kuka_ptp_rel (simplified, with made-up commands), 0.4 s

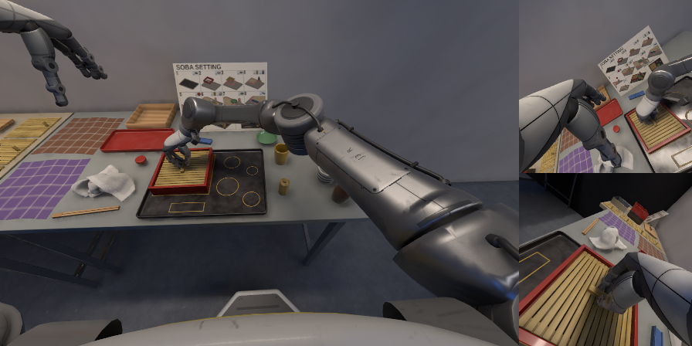R joints 89 2 -97 40 -42 46 124, 614 268 879, -3 0 -100, -2 100 0, 9, tips 16 37 135, 25 62 136, 7 62 135, -11 62 131. L joints 56 82 -14 129 84 -99 56, 539 354 1213, 0 0 -100, -100 0 0, 104, tips 9 10 133, 25 -112 135, 6 -113 135, -11 -113 131. Torso joints 693. Base. Head -3 50. Camera 132 -1 1387, 64 -3 -77, -5 -100 0

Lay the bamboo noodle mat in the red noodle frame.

R: PTP_REL {A1 0.27, A2 0.15, A3 0.03, A4 0.36, A5 -0.04, A6 -0.03, A7 0.32}
R: GRIP(11.8)
R: SET_thumb({thumb_x -0.1, thumb_y -23.4, thumb_z 8.3})
R: SET_index({index_x 1.5, index_y 13.2, index_z 4.3})
R: SET_middle({middle_x 0.4, middle_y 7.2, middle_z 2.7})
R: SET_ring({ring_x -0.1, ring_y 4.7, ring_z 0.9})
